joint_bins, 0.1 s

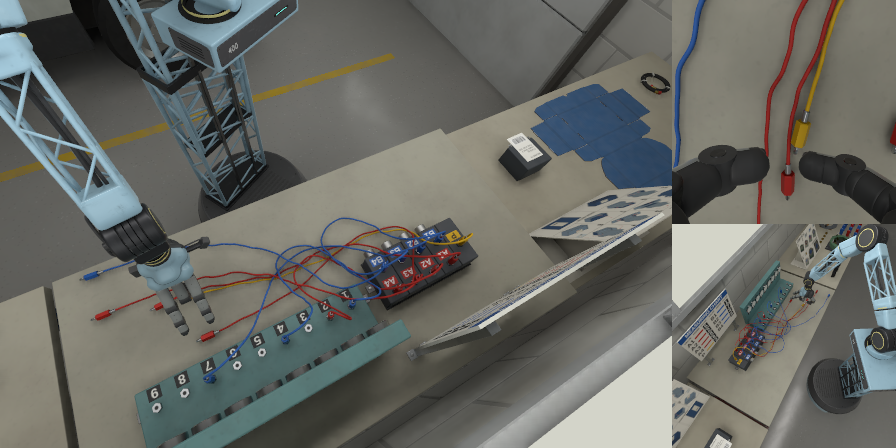R joints 80 56 27 104 -50 32 10, 382 -570 80, -2 -4 -100, 87 -49 0, 22, tips 0 -23 158, 30 125 157, 0 22 160, -30 125 157. Torso joints 724. Base. Camera 796 -588 907, -19 40 -89, 84 54 6

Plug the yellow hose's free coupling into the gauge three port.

127 128 128 127 127 127 130 38 128 128 128 128 128 128 128 128 128 128 128 128 128 128 128 128
